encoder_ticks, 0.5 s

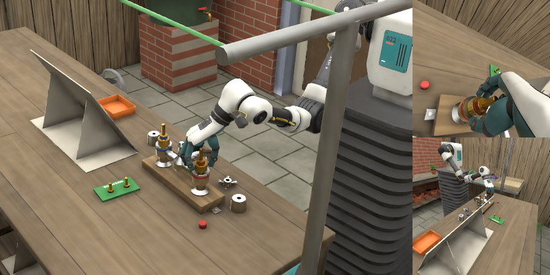R joints 34 -3 86 -21 -87 28, 586 -261 122, 0 1 -100, 85 -53 -1, 41, tips 15 19 124, 24 75 126, 6 75 125, -10 40 66, -21 40 59. Torso joints 400. Base. Camera 1471 618 949, -62 -60 -51, -71 71 2
2431,2014,3025,1809,1062,2369,41,15,19,124,24,75,126,6,75,125,-10,40,66,-21,40,59,400,0,0,2048

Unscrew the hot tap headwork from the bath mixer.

2599,1956,2667,1554,873,3032,35,15,24,124,24,69,126,6,71,125,-10,40,66,-21,39,60,400,0,0,2048
